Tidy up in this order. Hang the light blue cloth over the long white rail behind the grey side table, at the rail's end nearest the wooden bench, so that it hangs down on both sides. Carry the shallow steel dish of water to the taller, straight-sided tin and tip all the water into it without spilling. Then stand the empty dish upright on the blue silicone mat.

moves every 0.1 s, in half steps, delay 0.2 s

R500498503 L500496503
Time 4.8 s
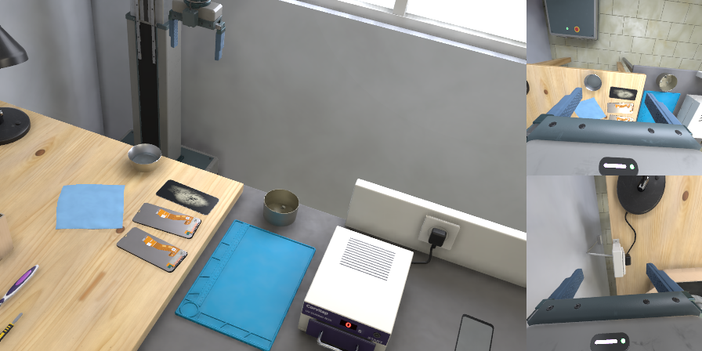C540 R292695562500600500593500462110e324674640 L475681578500600500593500462110e540570609

hold
L500496500498500501500
L502498496497500502500
L505498486494500502500
L506498478491498504500
L507498470488498504500
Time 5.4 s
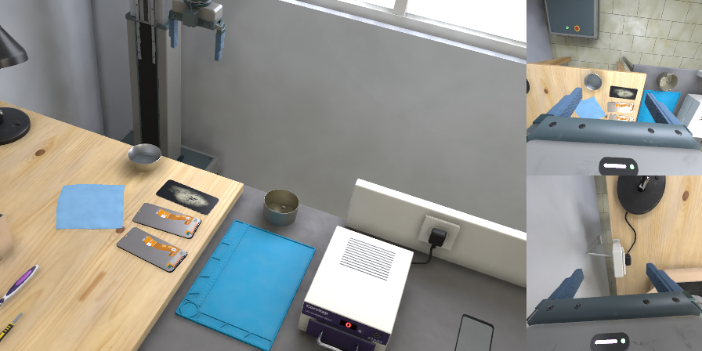C540 R292695562500600500593500462110e324673640 L475681577499600499593501462110e541571610

L510500463486498505500
L514500455485498506500
L515500449482496509500
L520500443479496508500
L522502439477494509500
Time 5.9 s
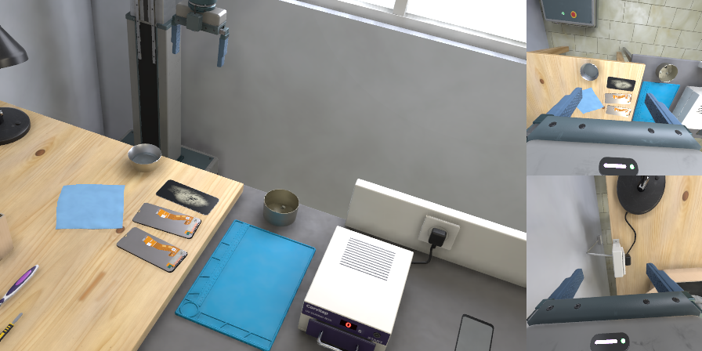C540 R292695562500600500593500462110e324673640 L478681568495599489593501463110e547579614

L526504434474494509500
L529506431474492509500
L531508427473490507500
L534512428473488507500e528604534
L535514427473486507500e521620539
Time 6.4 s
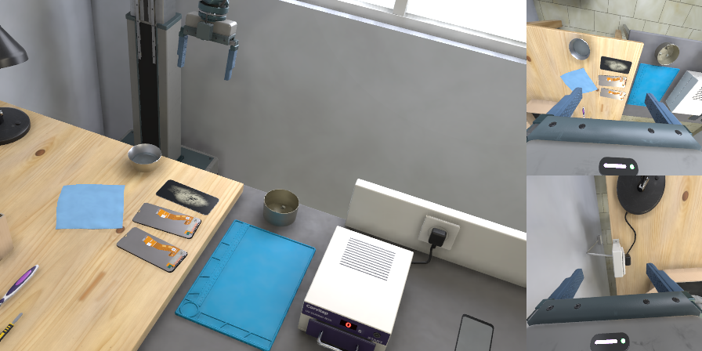C540 R292695562500600500593500462110e324673640 L483683554490596472595501468110e556598621

L535520430473486507500e518644544
L537524433473484507500
L537532436474482505500
L534538438475480503500
L526544441478480504500
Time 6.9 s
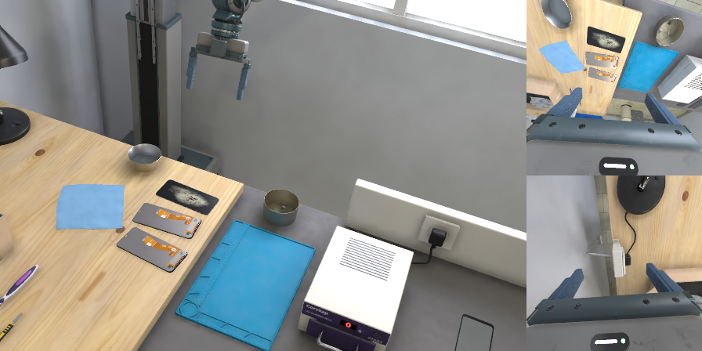C540 R292695562500600500593500462110e324673640 L491688538489588454597501478110e558622628

L519552444481480504500
L510558450482478503500
L500564456485478503500
L489568461488478501500
L477572465491480502500
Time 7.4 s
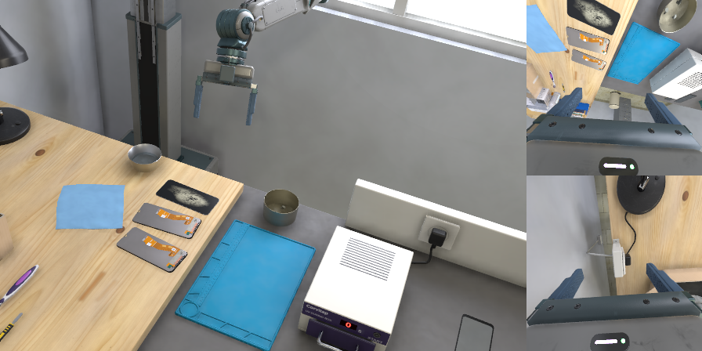C540 R292695562500600500593500462110e324673640 L495699526494581441600501492110e550655633

L463576470494482502500
L451576474497482502500
L437574479498484501500
L427570485500486500500
L416566487503488500500
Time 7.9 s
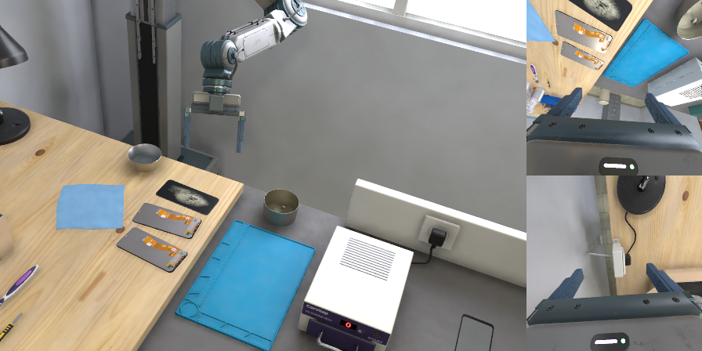C540 R292695562500600500593500462110e324673640 L488715519501579438600503505110e528682634

L407562492504490499500
L399556495504492499500
L394548498504494499500
L392542502507494500500
L389532505507496500500
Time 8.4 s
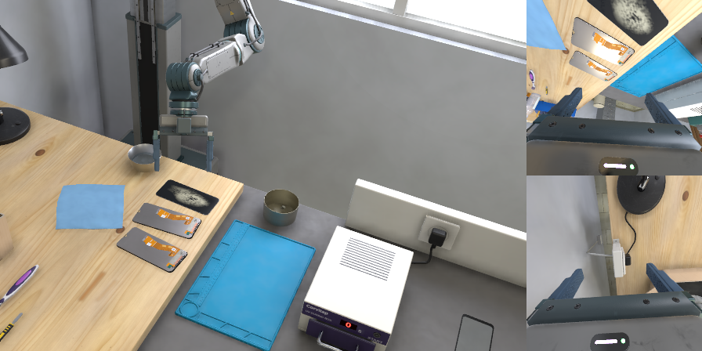C540 R292695562500600500593500462110e324673640 L469728517506580441599502513110e500698633

L390526506507498500500
L394520508
L400514509504502499500
L407510509504502499500
L416504510504502499500
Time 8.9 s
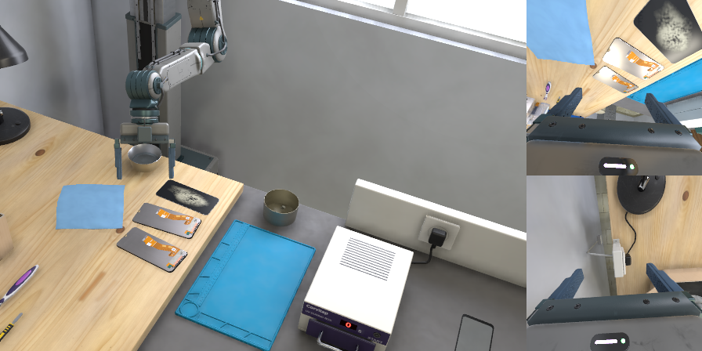C540 R292695562500600500593500462110e324674640 L447734517507583444599501514110e476704632

L427502509504502499500
L437500509
L449498508503502500500
L460498507
L476496505502500499500
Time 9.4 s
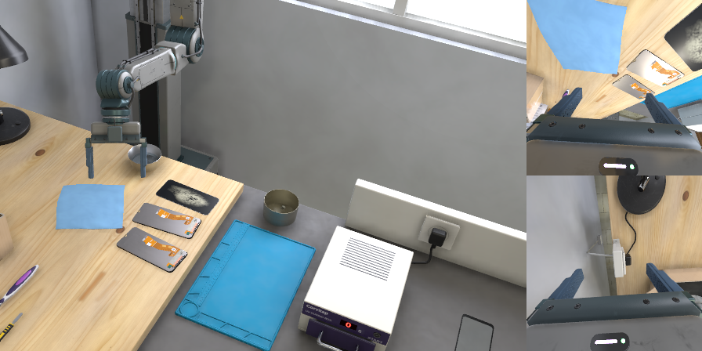C540 R292695562500600500593500462110e324674640 L432736518506584447599500513110e461704631

hold
L497498502
hold
hold
hold
hold
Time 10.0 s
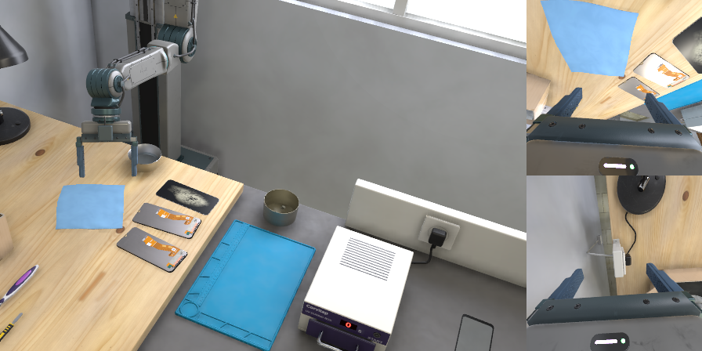C540 R292695562500600500593500462110e324674640 L429736519507585447599500513110e458704631

L501494504
hold
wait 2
L501508502500500500460
L501524502500502500460
L502552503500502500460
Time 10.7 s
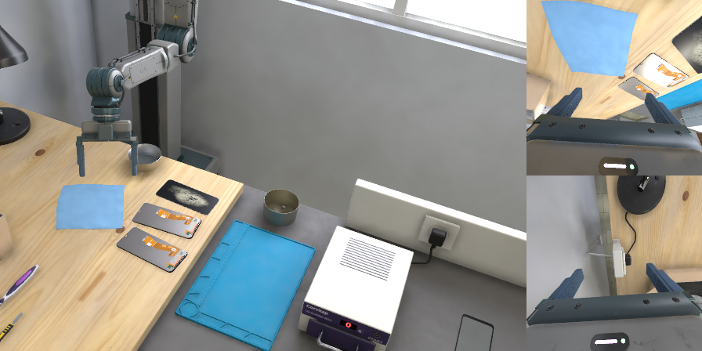C540 R292695562500600500593500462110e324674640 L429735519507585447599500513110e458704631

L502576503
L502592503500500500460
L500594503498500501470
L500576503
L500554503
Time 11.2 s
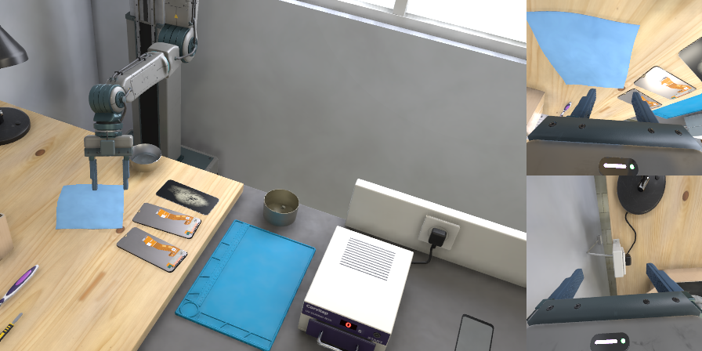C540 R292695562500600500593500462110e324674640 L429750519507585448599500512041e458704633

L500528503
hold
hold
hold
L501498502
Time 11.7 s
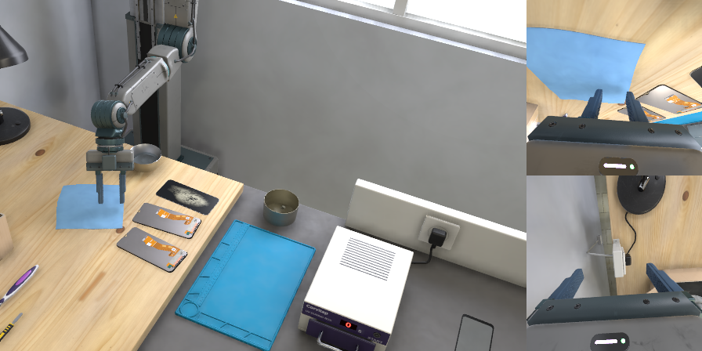C540 R292695562500600500593500462110e324674640 L429758519506585447599500512041e458705633

L501504502
L501512502502498499500
L498518501
L498520501
L498516501
L500512503
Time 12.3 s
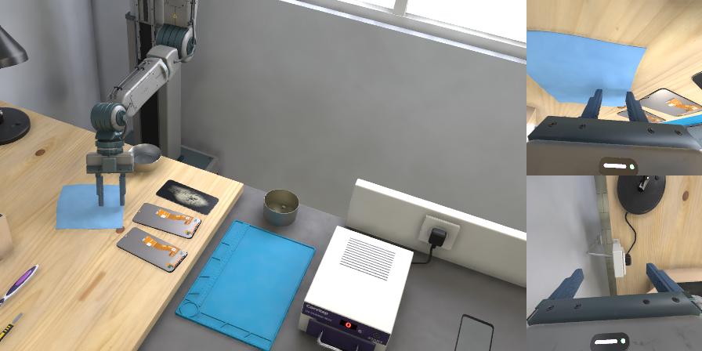C540 R292695562500600500593500462110e324674640 L429761519507585448599500513041e457704632

L500510503
L500508503
hold
hold
L500506503
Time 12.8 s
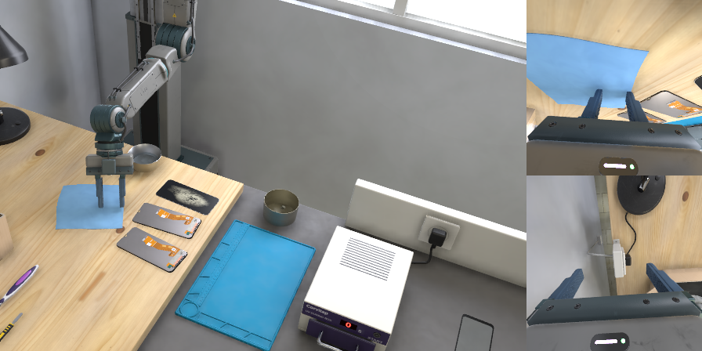C540 R292695562500600500593500462110e324673640 L429761519507585447599500513041e457704632

hold
hold
L502506503501500502497
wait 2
L500506503503500500508
hold
L500506503501500502497
hold
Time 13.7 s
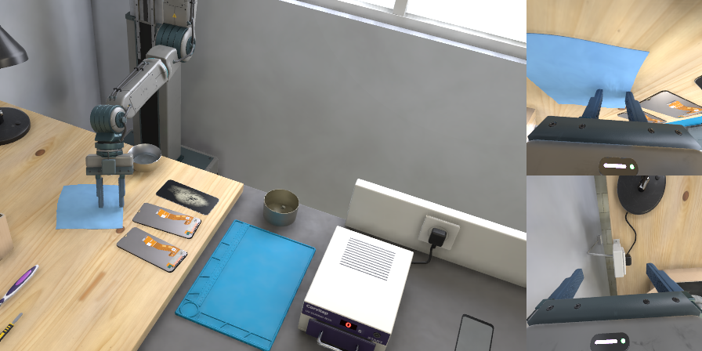C540 R292695562500600500593500462110e324673640 L429761519507585447599500513038e457704632

hold
hold
L502506503503500500497
hold
L502506503501500502497
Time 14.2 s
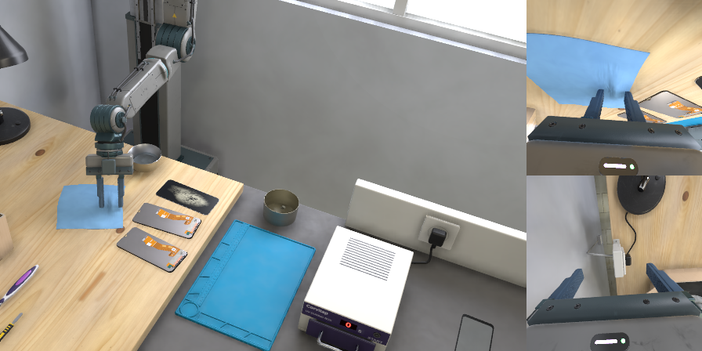C540 R292695562500600500593500462110e324673640 L428761519507585447599500513033e457704632

hold
L500506503500500500497
hold
L500506503500500500497
L500506503501500502500
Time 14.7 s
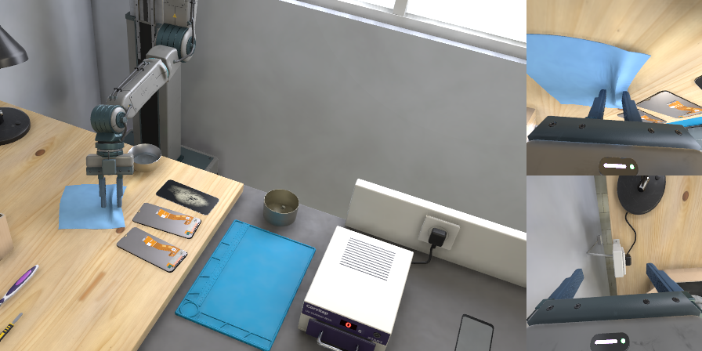C540 R292695562500600500593500462110e324673640 L429761519507585447599500513027e457704632

L502506503501500502497
hold
L502506503503500500497
hold
L500504503503500500497
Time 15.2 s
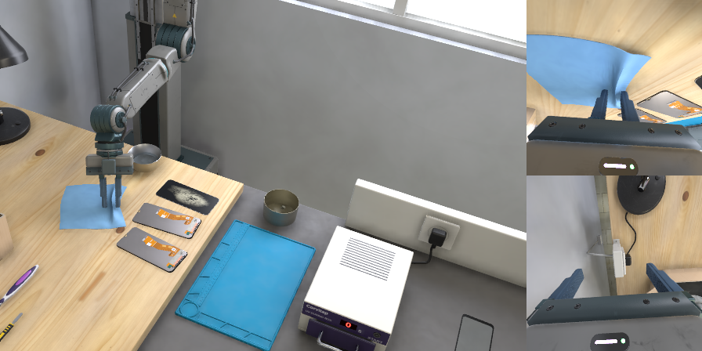C540 R292695562500600500593500462110e324673640 L429761519507585447599500513019e457704632

hold
L500506503501500502497
hold
L501506504500500500497
hold
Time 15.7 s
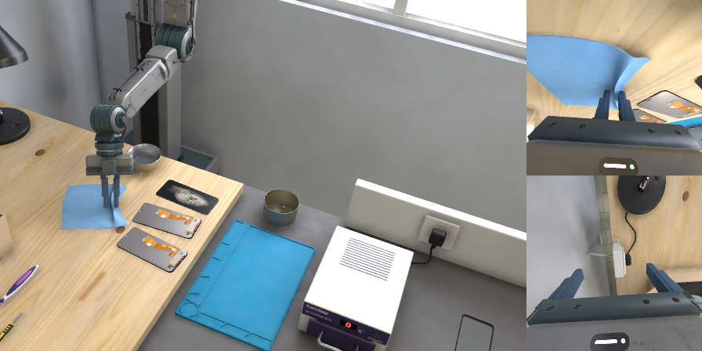C540 R292695562500600500593500462110e324673640 L429761519507585448599500513014e457704632

L500506503500500500497
hold
L500506503501500502497
hold
hold
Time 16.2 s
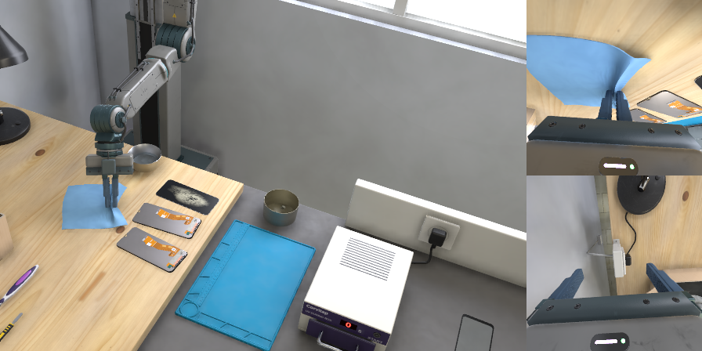C540 R292695562500600500593500462110e324673640 L428761519507585447599500513002e457704632

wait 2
L500494503
L497478502
L493448500
L492414499500498500500
R501496504 L500388500500496500500
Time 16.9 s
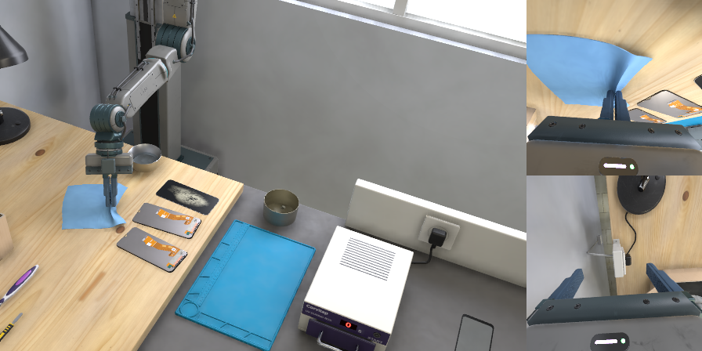C540 R292695562500600500593500462110e324674640 L428759519507585448599500513002e457704632

L512372499500494500500
L533370498500492500500
L552376496500490500500
L565388497500488500500
L568402497500488500500
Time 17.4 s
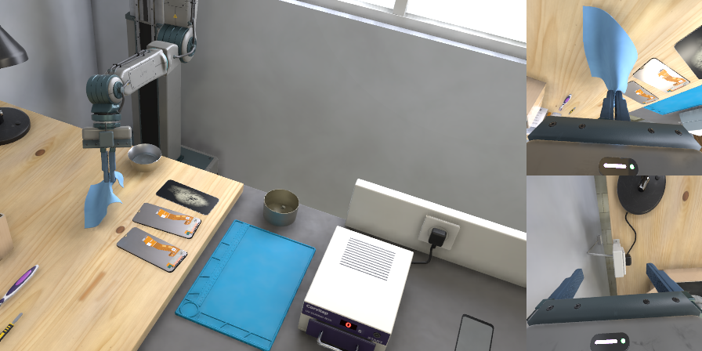C540 R292695562500600500593500462110e324674640 L431735518509585448599500517002e459704630

L554424500500490500500
L538446502
L521470502500496500500
hold
L503494500
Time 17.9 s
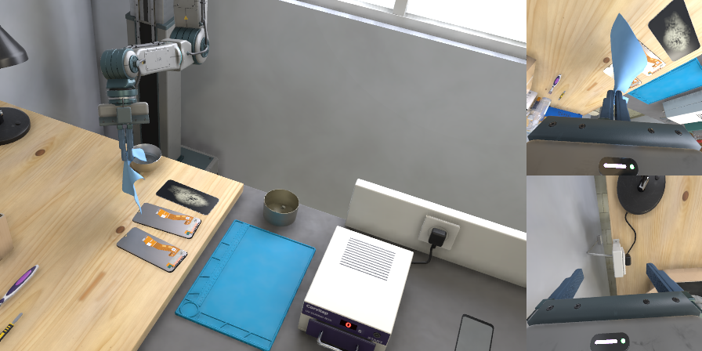C540 R292695562500600500593500462110e324674640 L442720518512585449597500523002e468702626

hold
hold
hold
hold
hold
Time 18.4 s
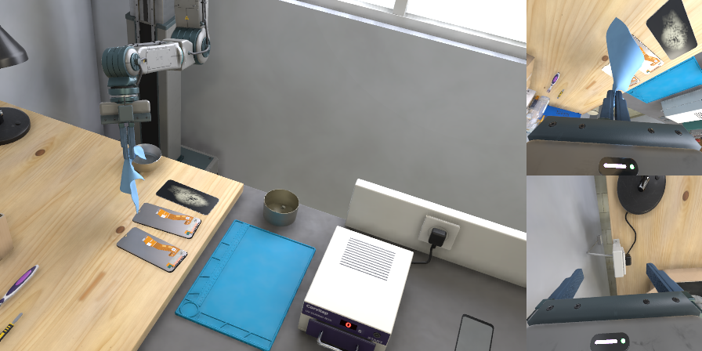C540 R292695562500600500593500462110e324674640 L442720518512585449597500523002e468702626

hold
hold
hold
hold
hold
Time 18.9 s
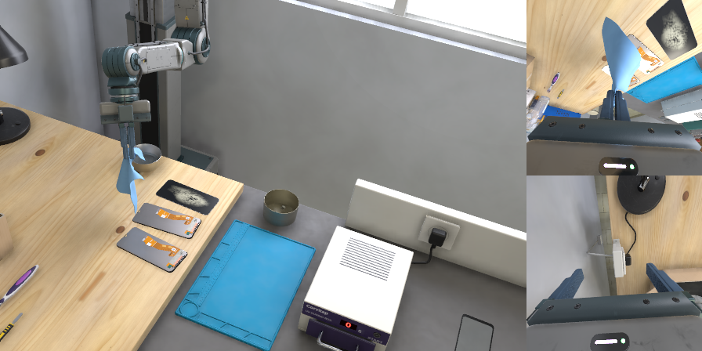C540 R292695562500600500593500462110e324674640 L442720518512585449597500523002e468702626

hold
hold
hold
hold
hold
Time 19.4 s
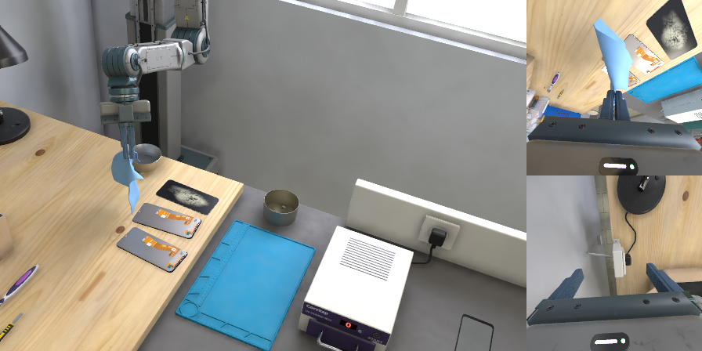C540 R292695562500600500593500462110e324674640 L442720518512585449597500523002e468702626

hold
hold
hold
hold
hold
